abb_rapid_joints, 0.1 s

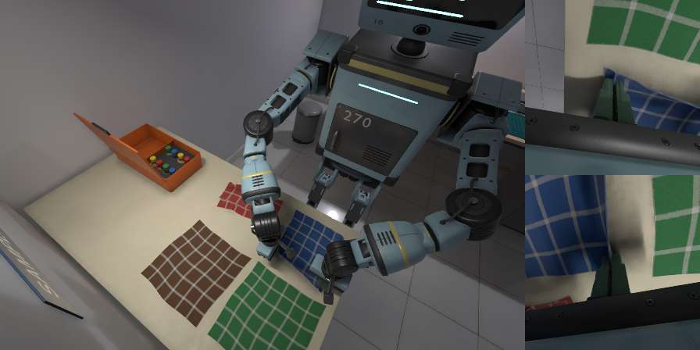R joints 78 14 -98 56 94 -69 -51, 503 -91 26, -15 15 -98, 99 4 -14, 2. L joints 87 11 -117 63 -85 59 53, 510 89 30, 0 -1 -100, -1 -100 1, 3. Torso joints 518. Base. Camera 855 31 831, -58 -33 -74, -54 84 6
T_ROB_R: MoveAbsJ [77.6,14.1,-98.3,56.4,93.8,-69.2,-50.7], vmax, fine, tool0;
T_ROB_R: g_MoveTo 1.9;
T_ROB_L: MoveAbsJ [87.3,11.0,-117.0,63.5,-85.1,59.5,53.0], vmax, fine, tool0;
T_ROB_L: g_MoveTo 2.7;
Set_torso [518.4];
Set_base [0.0,0.0,0.0];

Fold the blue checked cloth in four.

T_ROB_R: MoveAbsJ [76.8,13.2,-97.9,53.6,93.9,-69.0,-52.5], vmax, fine, tool0;
T_ROB_R: g_MoveTo 0.2;
T_ROB_L: MoveAbsJ [86.4,10.0,-117.0,60.4,-85.1,59.6,51.5], vmax, fine, tool0;
T_ROB_L: g_MoveTo 0.5;
